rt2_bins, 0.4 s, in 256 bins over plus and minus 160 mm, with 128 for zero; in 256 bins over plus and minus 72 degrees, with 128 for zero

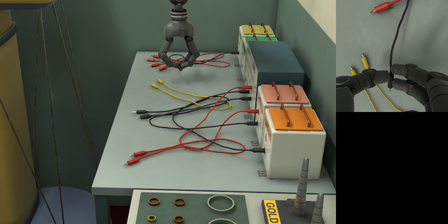R 568 9 59, 2 -7 -100, 95 30 0, 2, tips 0 -15 159, 15 7 161, -15 11 161. Base. Camera 605 -1704 682, -4 90 -43, 100 5 0

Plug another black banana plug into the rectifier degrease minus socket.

0 174 88 150 128 128 184 255 128 130 127 128 126 127 128 126 127 128 128 128
